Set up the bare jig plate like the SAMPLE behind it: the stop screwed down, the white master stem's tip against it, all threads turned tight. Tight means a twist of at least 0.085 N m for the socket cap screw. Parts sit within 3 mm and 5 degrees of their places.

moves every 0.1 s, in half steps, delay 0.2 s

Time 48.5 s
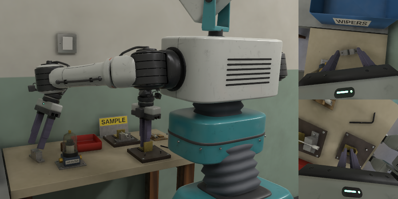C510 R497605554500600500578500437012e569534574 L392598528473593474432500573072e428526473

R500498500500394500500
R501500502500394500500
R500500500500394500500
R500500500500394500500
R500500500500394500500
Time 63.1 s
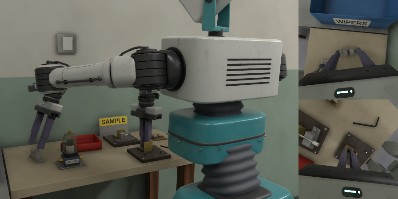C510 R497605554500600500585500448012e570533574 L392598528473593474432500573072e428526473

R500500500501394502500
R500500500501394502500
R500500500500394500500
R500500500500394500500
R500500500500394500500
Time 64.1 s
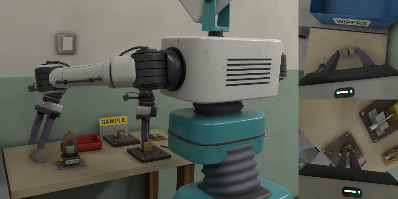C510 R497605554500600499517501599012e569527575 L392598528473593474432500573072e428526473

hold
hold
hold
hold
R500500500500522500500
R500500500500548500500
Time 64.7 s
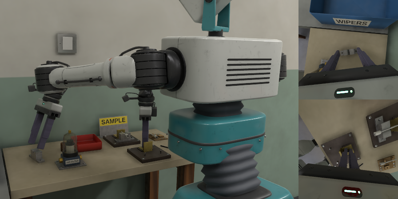C510 R497605554500600500502500600007e568527575 L392598528473593474432500573072e428526473

R500500500500576500500
R500502500500596500500
R500502500500604500500e503520498
R500502500498606501500
R500502500498606501500
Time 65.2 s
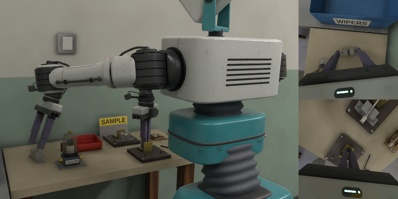C510 R497605554500600500562500579007e569528575 L392598528473593474432500573072e428526473

R500500500500606500500
R500500500500606500500
R500502500500606500500
R500502500500606500500
R500502500500606500500
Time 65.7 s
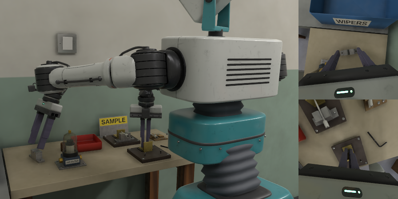C510 R497605554499600500599501489007e569532574 L392598528473593474431500573072e428526473

R500502500500606500500
R500502500498606501500
R500502500498606501500
R500502500499606498500
R500502500499606498500
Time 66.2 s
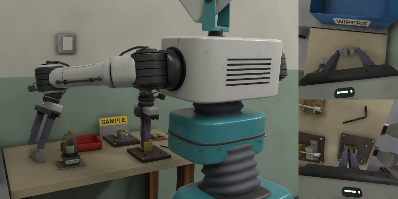C510 R497605554499600500543500410007e570535574 L392598528473593474432500573072e428526473

R500502500500606500500
R502502499500606500500
R502502499500606500500
R502502499500606500500
R502502499500604500500
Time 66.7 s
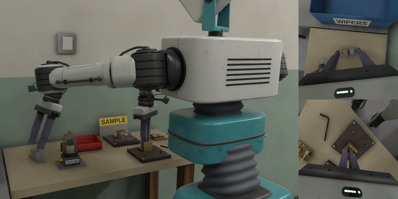C510 R497605554500600500446500416007e570539573 L392598528473593474432500573072e428526473

R502502499499604498500
R502502499499606498500
R500502497500606500500
R500502497500606500500e500528487
R500502497499606498500
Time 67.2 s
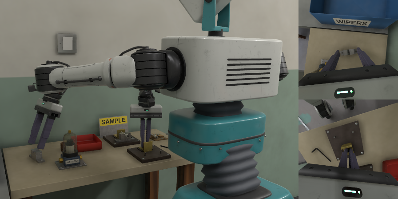C510 R497605554500600500400500501007e570544571 L392598528473593474432500573072e428526473

R499502498497602500510
R499502498498584501505
R499502498500560500500
R500500500500532500500
hold
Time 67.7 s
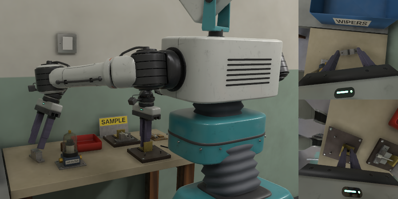C510 R497605554500600500439500579017e570550568 L392598528473593474432500573072e428526473

R500500500
hold
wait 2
R500500500500476500500
R500500500500450500500
R500500500500426500500
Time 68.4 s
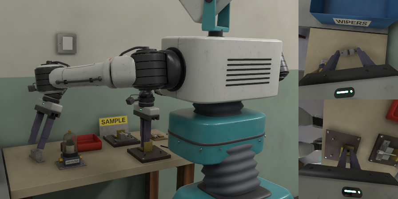C510 R497605554499600500446500584012e570551567 L392598528473593474431500573072e428526473

R500498500500406500500
R500498500500396500500
R501500502500394500500
R500502500500394500500
R500500500500394500500
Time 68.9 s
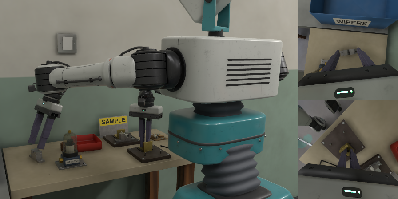C510 R497605554500600500403500525012e570546570 L392598528473593474431500573072e428526473

R500498500500394500500
R500500500498394501500
R500500500498394501500
R500500500500394500500
R500500500501394502500
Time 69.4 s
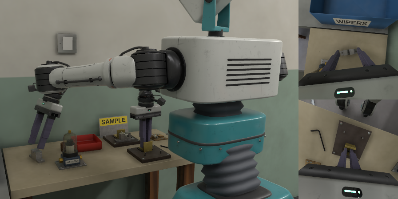C510 R497605554500600500428500431012e570540572 L392598528473593474432500573072e428526473

R500500500500394500500
R500500500500394500500
R499500498500394500500
R500500500500394500500
R500498500498394501500
